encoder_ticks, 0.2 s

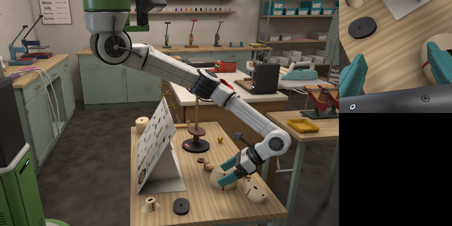R joints -18 66 109 57 -95 -107 -20, 700 -93 107, -67 30 -68, 41 91 0, 92. Torso joints 503. Base. Camera 399 -875 654, 12 93 -35, 99 -14 -1
1844,2804,3287,2696,969,836,1825,92,503,0,0,2048

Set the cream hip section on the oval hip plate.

1819,2809,3288,2677,978,830,1854,92,503,0,0,2048
